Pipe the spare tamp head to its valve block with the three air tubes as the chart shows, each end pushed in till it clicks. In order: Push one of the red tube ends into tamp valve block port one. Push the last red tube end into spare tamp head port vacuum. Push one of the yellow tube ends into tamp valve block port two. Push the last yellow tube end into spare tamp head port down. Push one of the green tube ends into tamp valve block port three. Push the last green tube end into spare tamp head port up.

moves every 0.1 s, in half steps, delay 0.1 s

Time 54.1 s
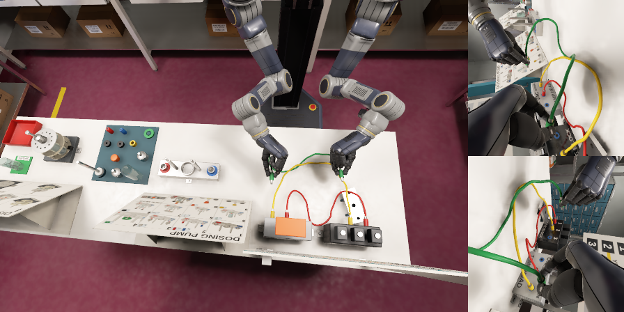C571 R514712301482563424597500478000t514537624i519559626m507545563r490543556l478542551e524721398 L569713301500563422600501501000t516462625i515439626m507455562r490457556l478458551e579728394

R571530442498488499500e512482484 L485526432500510500500t502486495i502514496
R569532442500490500500 L484526434500508500500t502484494i502516495
R563530443500492500500 L487524436497508500500t503482494i503518494
R546526447497494500500 L487524442497506500500t503480493i504520493
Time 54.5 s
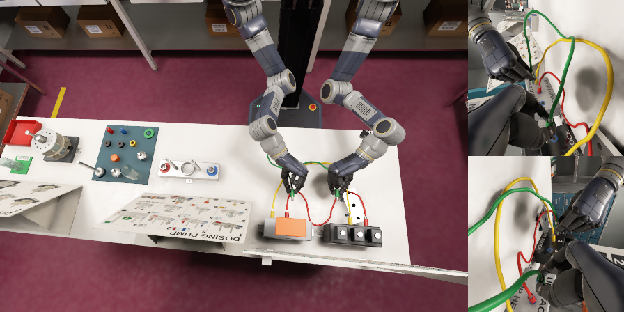C571 R530718287490563423599500487001t517536624i519559626m507545563r490543556l478542551e526717394 L565719286494563423600501493000t515462624i515439626m507455562r490457556l478458551e578723385

R531522454497496500500 L488522450500504500500t503479492i504522492
R514518463498498499500 L492516461
R501514473 L497512472
R496506486 L498506486t503482493i501519493
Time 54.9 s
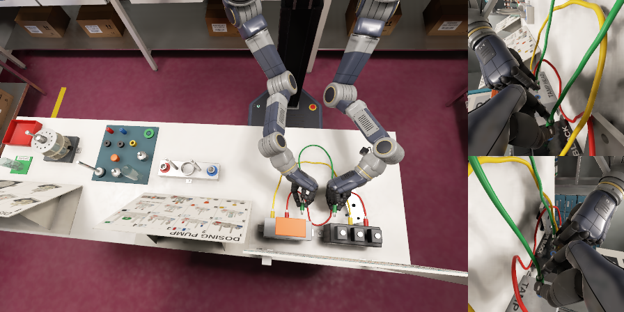C571 R536723277492563423599500489001t519536624i519559626m507545563r490543556l478542551e526713389 L564724275492563423599501490000t515462625i517439626m507455562r490457556l478458551e579718378

Rt503518494i500483493 Lt503488496i500513496
Rt500512497i498488496m500501499 Lt503490497i501511497
Rt499510497i498490497
R500500503i500491497
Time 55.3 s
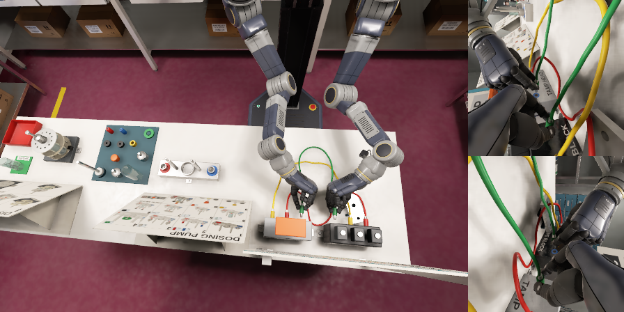C571 R536724276492563422599500489001t519535625i516559626m507545562r490543556l478542551e526712388 L564725274492563423599501490000t515462625i515439626m507455562r490457556l478458551e579717377

Rt500511496 L499500502
hold
hold
hold
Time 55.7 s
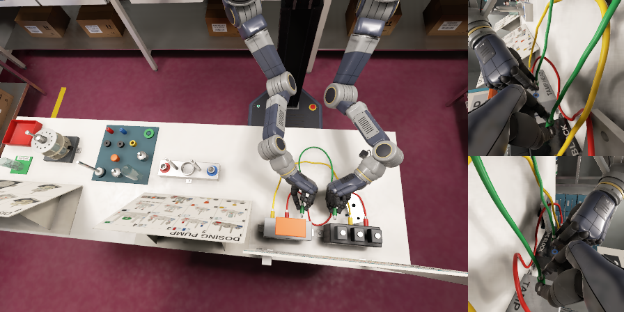C571 R536724276492563422599500489001t517536624i515560626m507545562r490543556l478542551e526712388 L564725273492563423599501490001t515463625i515439626m507455562r490457556l478458551e579717377

hold
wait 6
Rt500510497
hold
hold
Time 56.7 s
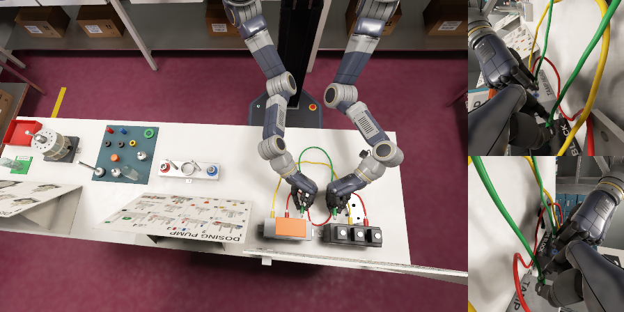C571 R536724276492563422599500489001t517536624i515560626m507545562r490543556l478542551e526712388 L564725273492563423599501490001t515463625i515439626m507455562r490457556l478458551e579717377

hold
hold
hold
hold
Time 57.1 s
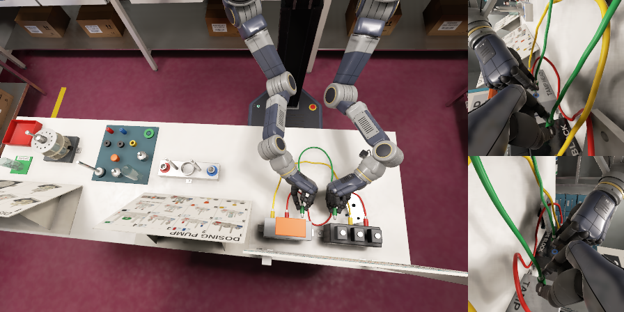C571 R536724276492563422599500489002t515536624i515560626m507545562r490543556l478542551e526712388 L564725273492563423599501490001t515463625i515439626m507455562r490457556l478458551e579717377

hold
hold
hold
hold
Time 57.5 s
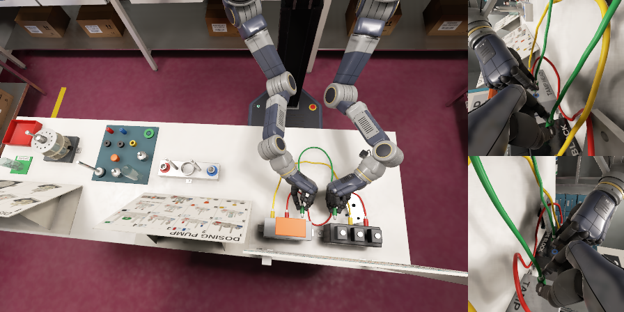C571 R536724276492563422599500489002t515536624i515560626m507545562r490543556l478542551e526712388 L564725273492563423599501490001t515463625i515439626m507455562r490457556l478458551e579717377

hold
hold
hold
hold
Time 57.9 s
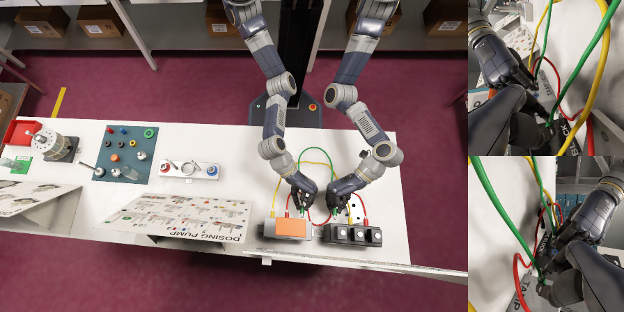C571 R536724276492563422599500489002t515536624i515560626m507545562r490543556l478542551e526712388 L564725273492563423599501490001t515463625i515439626m507455562r490457556l478458551e579717377

hold
hold
hold
hold
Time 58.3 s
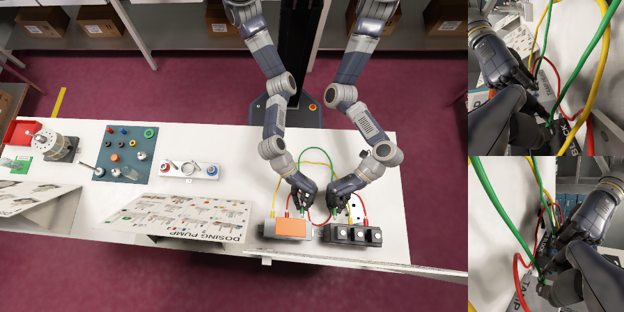C571 R536724276492563422599500489002t515536624i515560626m507545562r490543556l478542551e526712388 L564725273492563423599501490001t515463625i515439626m507455562r490457556l478458551e579717377

hold
hold
hold
hold
hold
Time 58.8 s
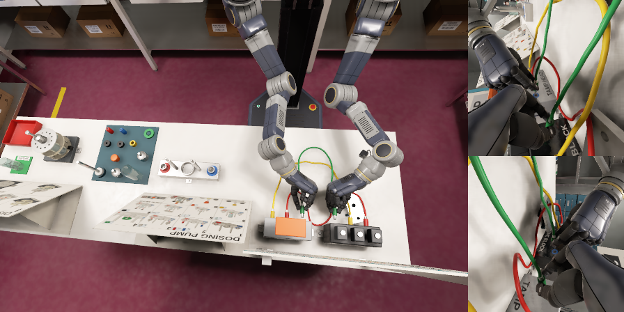C571 R536724276492563422599500489002t515536624i515560626m507545562r490543556l478542551e526712388 L564725273492563423599501490001t515463625i515439626m507455562r490457556l478458551e579717377

hold
hold
hold
hold
Lt502489496
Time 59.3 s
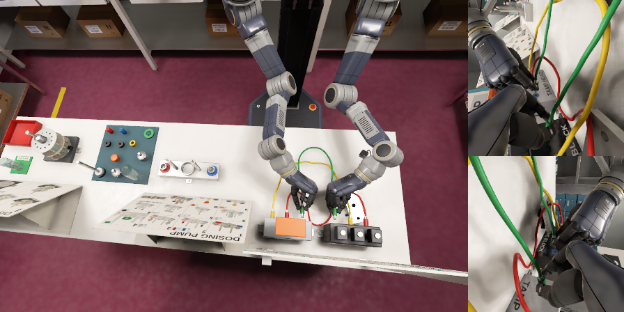C571 R536724276492563422599500489002t515536624i515560626m507545562r490543556l478542551e526712388 L564725273492563423599501490001t515463625i515439626m507455562r490457556l478458551e579717377

hold
hold
hold
hold
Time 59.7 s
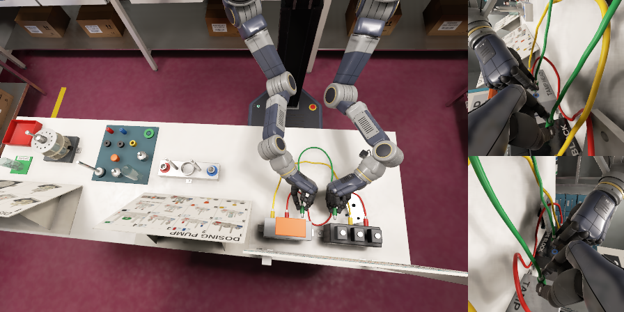C571 R536724276492563422599500489002t515536624i515560626m507545562r490543556l478542551e526712388 L564725273492563423599501490001t515463625i515439626m507455562r490457556l478458551e579717377

hold
hold
hold
hold
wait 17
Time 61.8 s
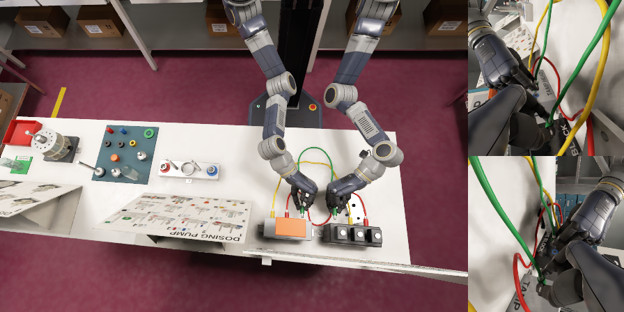C571 R536724276492563422599500489002t515536624i515560626m507545562r490543556l478542551e526712388 L564725273492563423599501490000t515463624i515439626m507455562r490457556l478458551e579717377

hold
hold
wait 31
Lt501490497i502512496
hold
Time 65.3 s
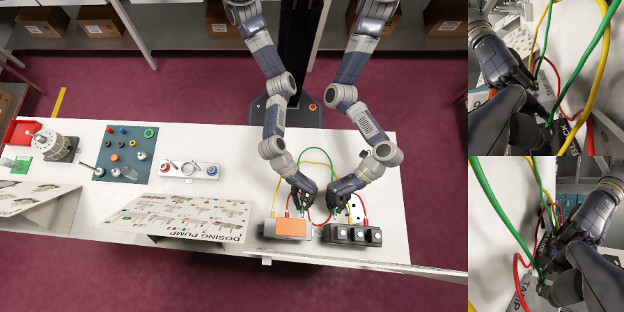C571 R536724276492563422599500489002t515536624i515560626m507545562r490543556l478542551e526712388 L564725273492563423599501490000t515462624i515439626m507455562r490457556l478458551e579717377

hold
hold
hold
Lt503489497i501510497
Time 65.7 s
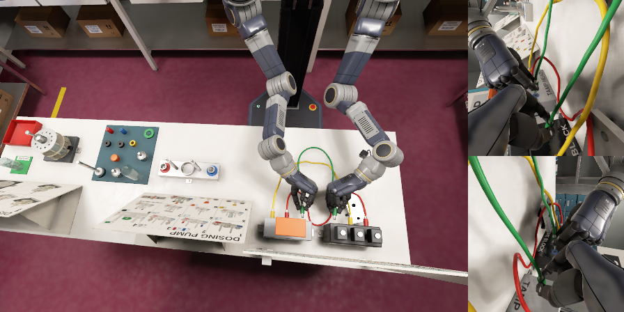C571 R536724276492563422599500489002t515536624i515560626m507545562r490543556l478542551e526712388 L564725273492563423599501490001t513463625i516440626m507455562r490457556l478458551e579717377

hold
hold
hold
hold
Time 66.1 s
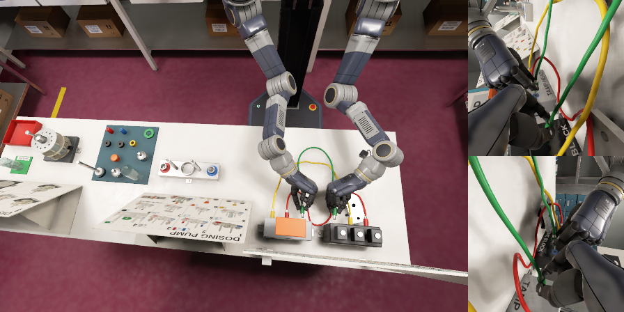C571 R536724276492563422599500489002t515536624i515560626m507545562r490543556l478542551e526712388 L564725273492563423599501490001t514463625i515439626m507455562r490457556l478458551e579717377

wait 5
Lt504488497
hold
hold
hold
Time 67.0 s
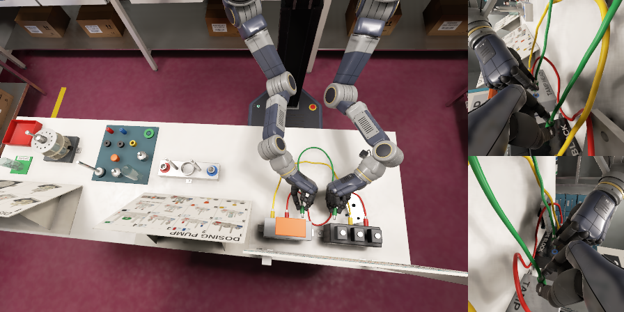C571 R536724276492563422599500489002t515536624i515560626m507545562r490543556l478542551e526712388 L564725273492563423599501490001t514463625i515439626m507455562r490457556l478458551e579717377

hold
hold
hold
hold
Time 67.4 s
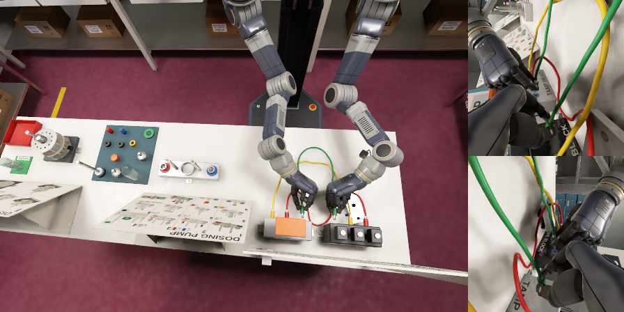C571 R536724276492563422599500489002t515536624i515560626m507545562r490543556l478542551e526712388 L564725273492563423599501490001t515463625i515439626m507455562r490457556l478458551e579717377

hold
hold
hold
hold
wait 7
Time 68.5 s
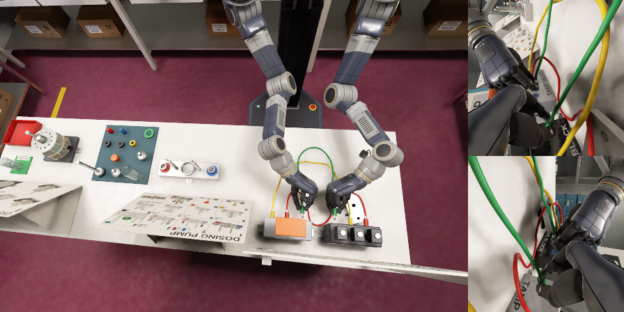C571 R536724276492563422599500489002t515536624i515560626m507545562r490543556l478542551e526712388 L564725273492563423599501490001t515463625i515439626m507455562r490457556l478458551e579717377

hold
hold
Lt502488496
hold
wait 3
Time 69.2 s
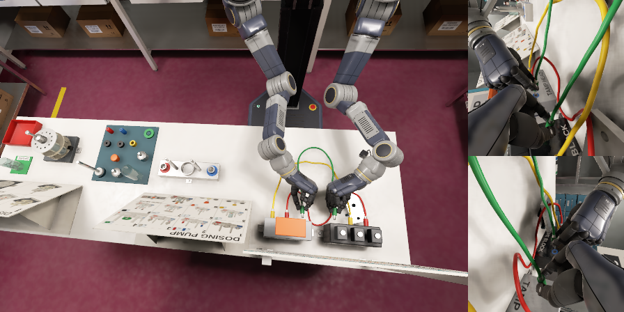C571 R536724276492563422599500489002t515536624i515560626m507545562r490543556l478542551e526712388 L564725273492563423599501490001t515463625i515439626m507455562r490457556l478458551e579717377

hold
hold
hold
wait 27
R498500499 L498498499
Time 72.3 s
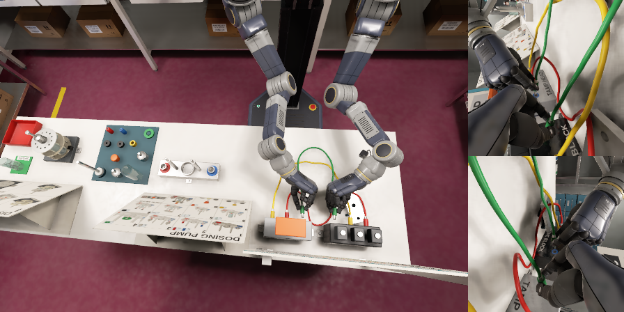C571 R536724276492563422599500489002t515536624i515560626m507545562r490543556l478542551e526712388 L564725273492563423599501490000t515463625i515439626m507455562r490457556l478458551e579717377

R497502495 L498498493
R497502495t502511496 L499498492
R497500495 L499498492e495490491
R498500493 L499498492
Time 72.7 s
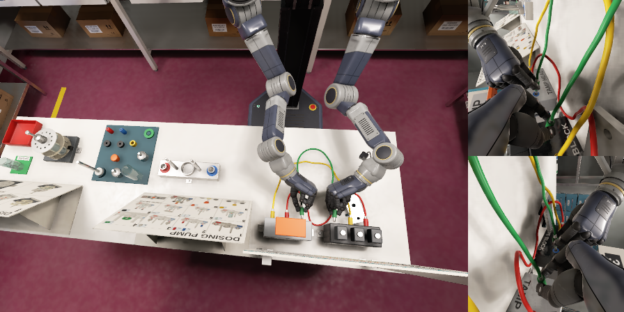C571 R536725275492563423599500489001t515536624i515560626m507545562r490543556l478542551e525712387 L563725272492563423599501490000t515463625i515439626m507455562r490457556l478458551e579716375

R498500493 L498498493
R498498493 L501496493
R499498494 L499498494
hold
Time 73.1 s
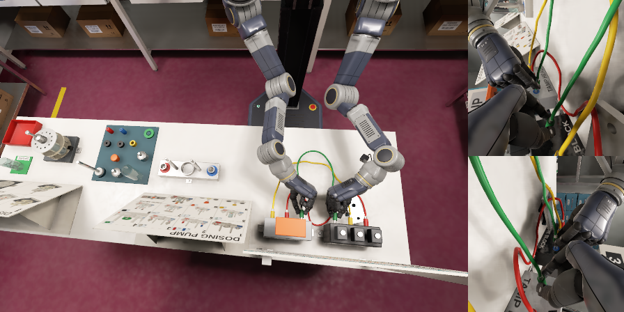C571 R535725273492563423599500489001t515536624i515560626m507545562r490543556l478542551e525711385 L563724269492563423599501490000t515463625i515439626m507455562r490457556l478458551e579715374

hold
Lt501489496
L500498500
hold
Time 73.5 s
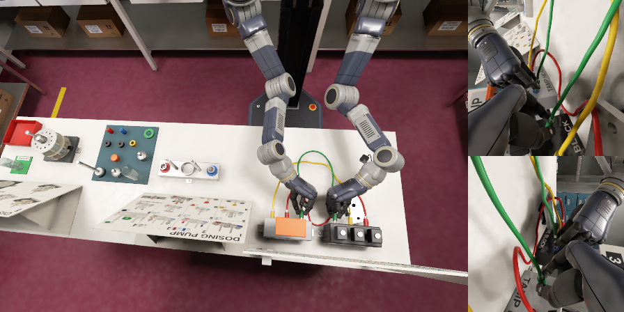C571 R536725273492563422599500489001t515536624i515560626m507545562r490543556l478542551e525710385 L563725269492563423599501490000t515462625i515439626m507455562r490457556l478458551e579714373

hold
L499498502
R499498502
L496496502
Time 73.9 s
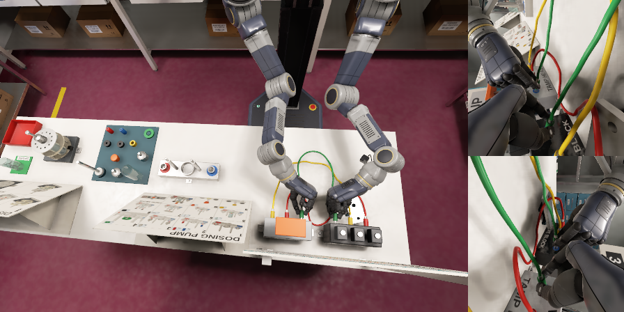C571 R536725273492563422599500489001t515536624i515560626m507545562r490543556l478542551e525710385 L563725269492563423599501490000t514462624i515439626m507455562r490457556l478458551e579714373

hold
R499498502
hold
hold
hold
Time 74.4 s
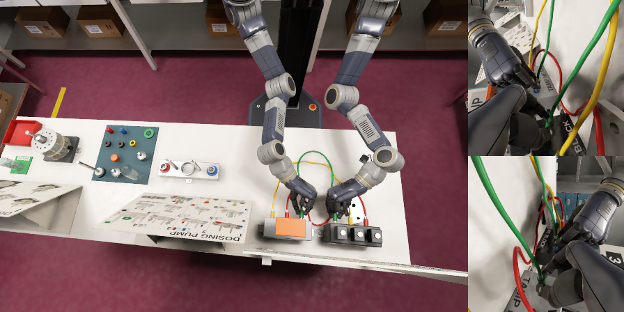C571 R535725273492563422599500489001t515536624i515560626m507545562r490543556l478542551e524710385 L563724269492563423600501490000t514462624i515439626m507455562r490457556l478458551e579714373

hold
R499498507e506496499
R500498510
R503500512 Lt502488496i502511496
R504502511
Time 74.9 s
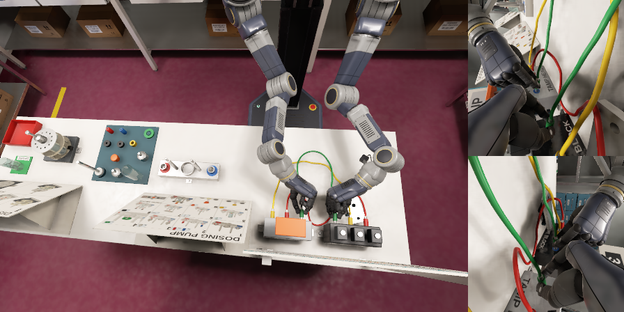C571 R536725273492562422599500489001t515536624i515560626m507545562r490543556l478542551e525710386 L563724269492563423600501490000t514462624i515439626m507455562r490457556l478458551e579714373

R502500507 Li501510497
Li501510497
Lt502489497
hold
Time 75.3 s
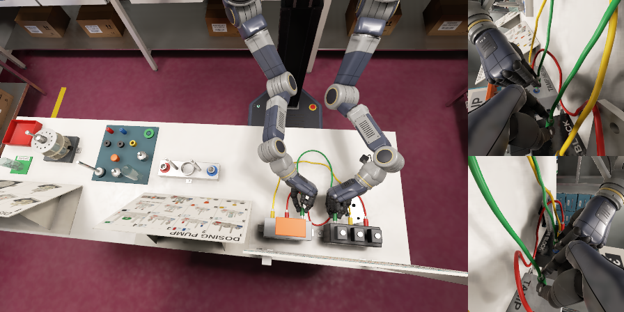C571 R536725274492563422599500489001t515536624i515560626m507545562r490543556l478542551e526711387 L563724269492563423600501490000t514462624i515439626m507455562r490457556l478458551e579714373

hold
hold
hold
hold
hold
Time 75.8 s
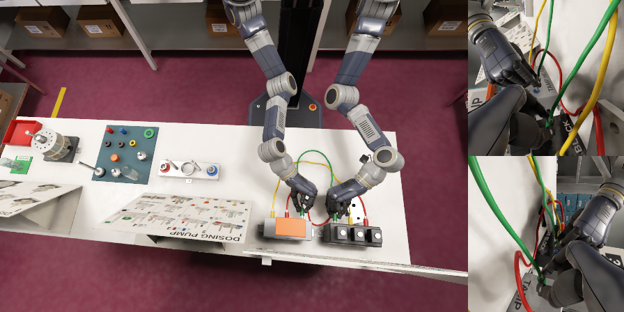C571 R536725274492563422599500489001t515536624i515560626m507545562r490543556l478542551e526711387 L563724269492563423600501490000t515462625i515439626m507455562r490457556l478458551e579714373

hold
hold
hold
hold
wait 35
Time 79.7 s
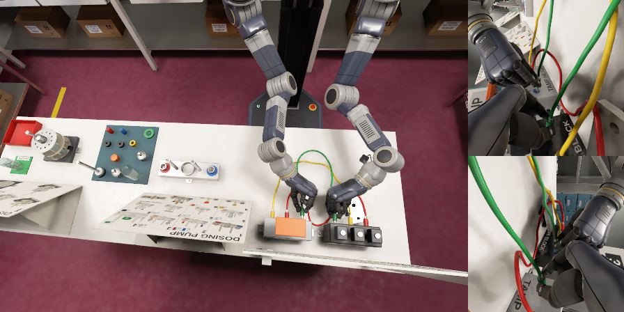C571 R536725274492563422599500489001t515536624i515560626m507545562r490543556l478542551e526711387 L563724269492563423600501490000t515462625i515439626m507455562r490457556l478458551e579714373

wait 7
Rt502510498
hold
hold
hold
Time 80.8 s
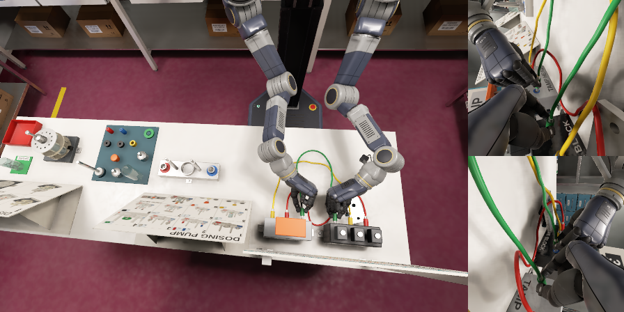C571 R536725274492563422599500489002t515536625i515560626m507545562r490543556l478542551e526711387 L563724269492563423600501490000t515462625i515439626m507455562r490457556l478458551e579714373

R497498498
R495498496
R495498493
R498500493
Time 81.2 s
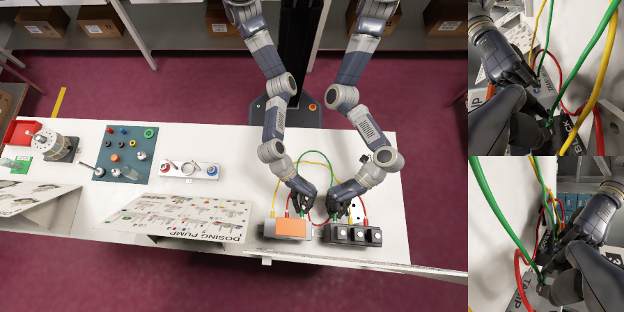C571 R536725274492563422599500489001t515536625i515560626m507545562r490543556l478542551e525711386 L563724269492563423600501490000t515462625i515439626m507455562r490457556l478458551e579714373

hold
Rt502513495i502488496
Rt501515494i502486495
Rt502516494i503484494
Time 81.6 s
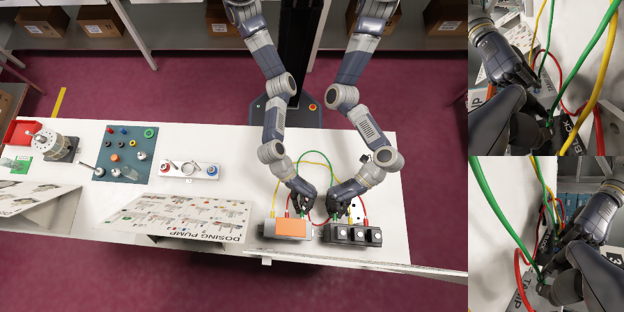C571 R536725273492563423599500490001t516536624i516559626m507545562r490543556l478542551e525710385 L563724269492563423600501490000t515462625i515439626m507455562r490457556l478458551e579714373

Rt502518493i503482493 Lt501488496
Rt502520493i503481493
Rt502521492i503480492
hold
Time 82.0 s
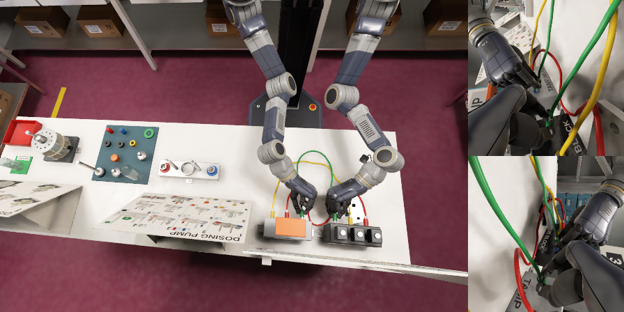C571 R536725273492563423599500490001t516536624i516559626m507545562r490543556l478542551e525710385 L563724269492563423600501490000t515462625i515439626m507455562r490457556l478458551e579714373

hold
hold
hold
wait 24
R496496502
